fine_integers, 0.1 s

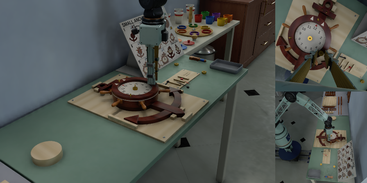R 856 -113 90, 0 0 -100, 33 -94 0, 32. Base. Camera 175 898 657, 53 -71 -46, -80 -60 -1
85568,-11307,9017,30965,5234,-60,3226,0,0,0

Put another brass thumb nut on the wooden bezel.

85569,-11307,9617,30964,5238,-60,3229,-6,1,0
